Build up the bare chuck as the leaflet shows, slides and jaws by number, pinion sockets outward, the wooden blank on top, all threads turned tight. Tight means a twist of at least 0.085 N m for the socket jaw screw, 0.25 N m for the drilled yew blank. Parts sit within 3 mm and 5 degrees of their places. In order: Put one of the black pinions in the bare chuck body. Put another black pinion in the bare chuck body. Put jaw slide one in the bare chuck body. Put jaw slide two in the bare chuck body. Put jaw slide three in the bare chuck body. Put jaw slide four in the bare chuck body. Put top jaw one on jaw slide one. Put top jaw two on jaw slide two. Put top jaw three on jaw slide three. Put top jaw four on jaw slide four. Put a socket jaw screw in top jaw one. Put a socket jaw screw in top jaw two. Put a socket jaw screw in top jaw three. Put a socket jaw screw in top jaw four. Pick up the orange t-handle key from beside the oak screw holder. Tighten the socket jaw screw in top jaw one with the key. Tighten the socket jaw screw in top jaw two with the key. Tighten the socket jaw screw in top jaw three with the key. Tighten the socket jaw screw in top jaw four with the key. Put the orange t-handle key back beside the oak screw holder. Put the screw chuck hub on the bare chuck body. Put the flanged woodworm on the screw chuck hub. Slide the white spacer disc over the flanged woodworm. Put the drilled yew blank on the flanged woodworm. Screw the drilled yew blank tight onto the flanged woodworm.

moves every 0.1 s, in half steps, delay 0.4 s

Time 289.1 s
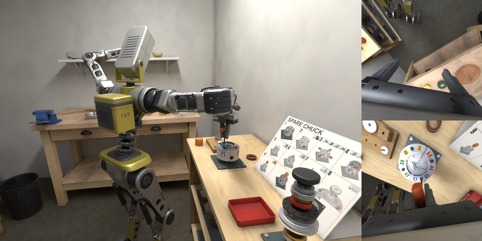C516 R552588464498600497561499421015e531528397 L419527591500600500422500562110e356488561

R502512504503622500500e492496493
R502512504500620500500e497498497
R502512504500620500500e497496497
R502512504501622498500e494494495
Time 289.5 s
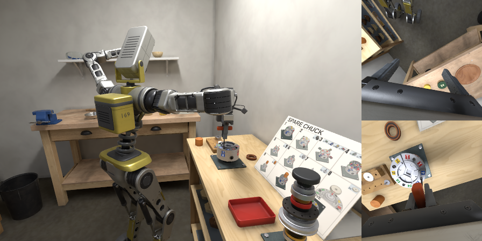C516 R552588464497600499490499401015e530528397 L419527591500600500422500562110e356488561

R503512503501622498500e497494500
R503512503502620501500e497498497
R503512503502620501500
R503512503501622498500
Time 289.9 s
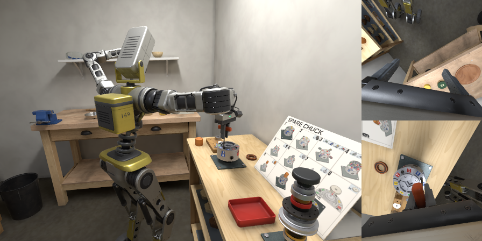C516 R552588465499600502412500453015e529527396 L419527591500600500422500562110e356488561

R504512501501622498500
R504512501501622498500
R504512501500622500500
R503512500500620500500
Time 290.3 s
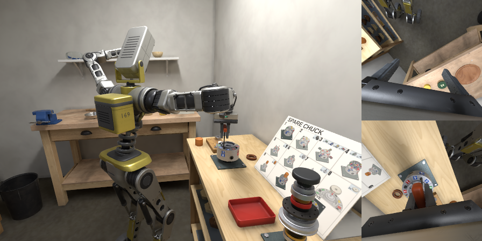C516 R553588465500600502404500527015e528527396 L419527591500600500422500562110e356488561

R504512498500620500500e504506501
R504512498500614500500
R503512497500574500500
hold
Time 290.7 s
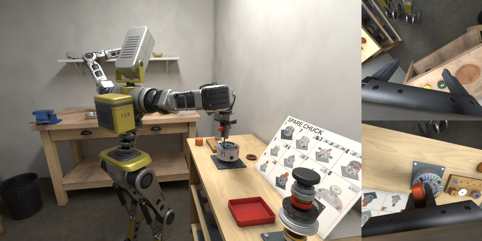C516 R553588465502600501459500591015e529526396 L419527591500600500422500562110e356488561

R503512497498506499500
hold
hold
R503504497
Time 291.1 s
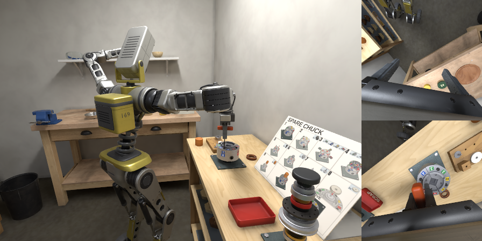C516 R553588465503600500522499598015e529526397 L419527591500600500422500562110e356488561

R503498497497492500500
R501492498498452499500
R497488500500408500500
R497486500500384500500
R499488502500380500500
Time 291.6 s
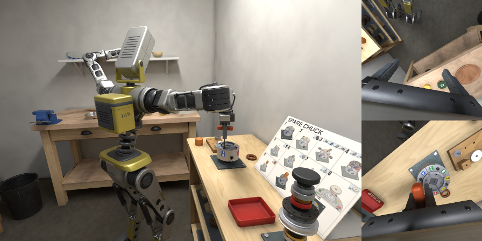C516 R553588465503600500523499597015e529526397 L419527591500600500422500562110e356488561

R500490503499380502500e501508498
R499490502499380502500e501510498
R499490502500380500500e500508497
R498490499500380500500
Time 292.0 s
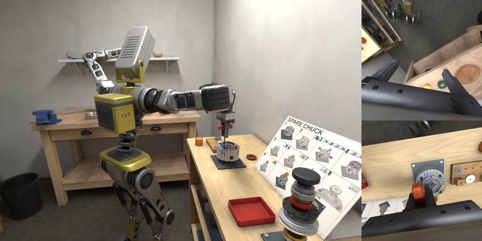C516 R553586465503600501468500595015e528525396 L420526591500600500422500562110e356488561

R498490499500378500500
R497492500500386500500
R499494502500428500500
R500498500500472500500
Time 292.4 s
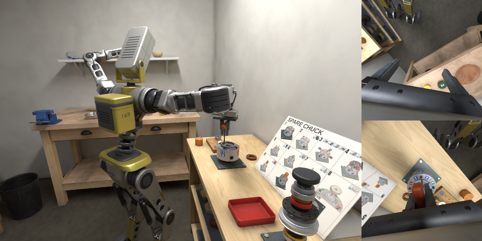C516 R553584465501600503407500536015e528527396 L420526591500600500422500562110e356488561

hold
R500500500
R500504500
R500524500
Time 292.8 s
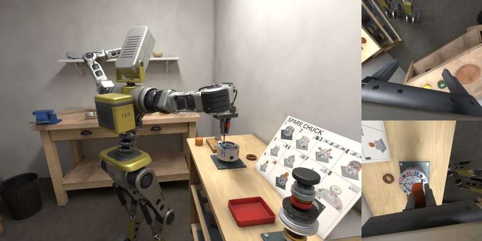C516 R552582465499600502407500464015e528527396 L420527591500600500422500562110e356488561

R500542500
R500538500
R500522500500508500500
R502512501498542499500
